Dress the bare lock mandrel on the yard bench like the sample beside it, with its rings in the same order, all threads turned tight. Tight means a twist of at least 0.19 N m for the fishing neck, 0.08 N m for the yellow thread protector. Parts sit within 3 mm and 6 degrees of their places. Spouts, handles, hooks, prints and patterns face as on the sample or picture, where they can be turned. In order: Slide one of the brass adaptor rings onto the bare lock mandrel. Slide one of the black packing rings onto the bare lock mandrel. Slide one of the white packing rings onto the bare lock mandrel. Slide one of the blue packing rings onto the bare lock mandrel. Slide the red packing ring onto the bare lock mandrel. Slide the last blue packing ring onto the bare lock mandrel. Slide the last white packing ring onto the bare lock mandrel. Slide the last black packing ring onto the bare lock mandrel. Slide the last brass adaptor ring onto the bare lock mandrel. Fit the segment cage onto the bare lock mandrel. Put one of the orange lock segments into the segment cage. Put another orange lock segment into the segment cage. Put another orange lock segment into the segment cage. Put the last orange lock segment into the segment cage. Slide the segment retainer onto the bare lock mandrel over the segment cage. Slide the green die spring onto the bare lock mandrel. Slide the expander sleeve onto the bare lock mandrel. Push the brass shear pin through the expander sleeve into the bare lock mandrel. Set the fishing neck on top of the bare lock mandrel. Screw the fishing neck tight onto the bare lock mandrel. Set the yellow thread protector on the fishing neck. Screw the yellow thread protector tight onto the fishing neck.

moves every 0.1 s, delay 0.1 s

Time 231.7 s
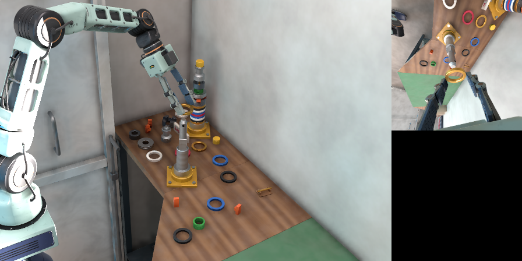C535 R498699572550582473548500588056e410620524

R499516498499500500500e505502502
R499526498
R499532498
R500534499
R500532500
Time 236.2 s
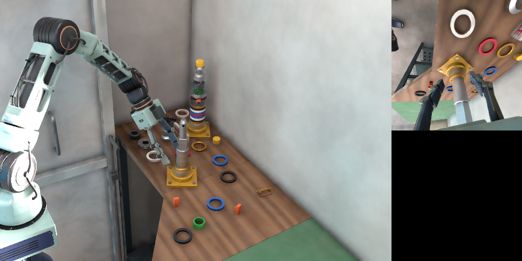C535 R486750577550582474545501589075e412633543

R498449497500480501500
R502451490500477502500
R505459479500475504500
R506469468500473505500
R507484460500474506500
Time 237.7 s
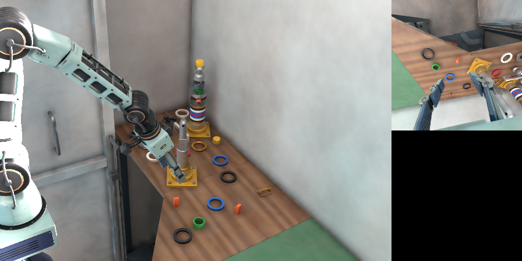C535 R491732527532591525439500580075e405610491

R507514460502484497500
R508516457504482496500
R509519455506481496500
R510524457507479495500
R511530472507479496500
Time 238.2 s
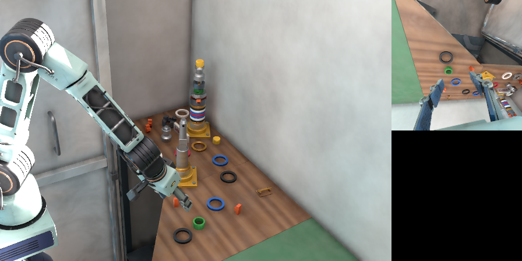C535 R494740503527587541418499557075e418613482

R510535496506483497500
R507532513503489498500
R503521518501495499500
R501510514
R500504507499500499500
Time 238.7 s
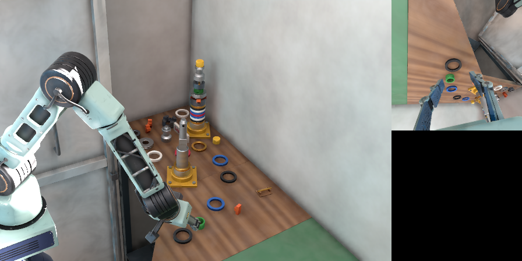C535 R499755499519582555406499533075e439625471

hold
hold
hold
hold
R502507499
R503514499
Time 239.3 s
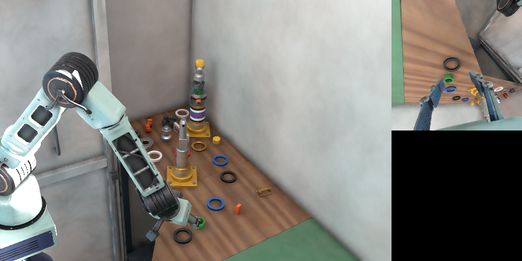C535 R499757502519582554406500533075e439625471

R503520499
R502521499500500501493
R502518499
R501512500
R499506500
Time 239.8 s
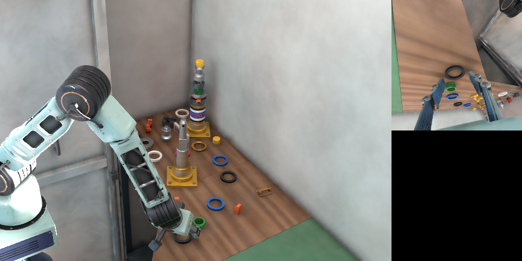C535 R501767501518582554406499533068e447632468

hold
R500500500
R500500500500500500476
hold
hold
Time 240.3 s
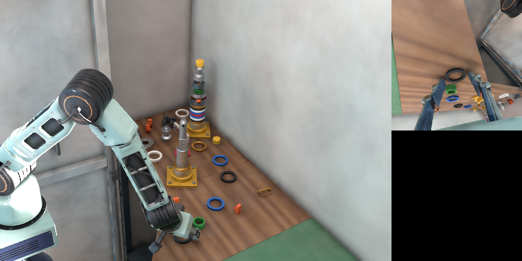C535 R500768501518582554406499533067e447633467

hold
hold
hold
hold
hold
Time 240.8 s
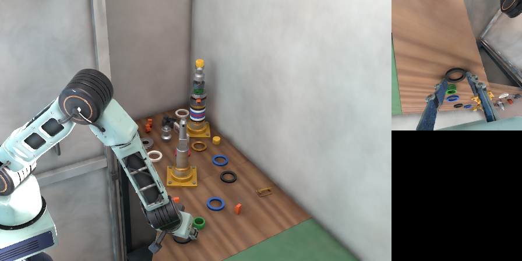C535 R500768501518582554406499533055e447633467

R500491502
R500481504
R499470511
R498462518
R497458524
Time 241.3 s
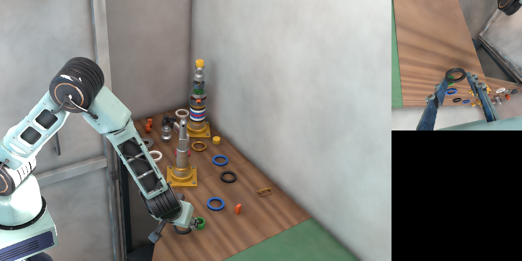C535 R500758505519582554406499533055e442628471

R496458528500499500500
R496459529
R496460530
R496460531
R497460532
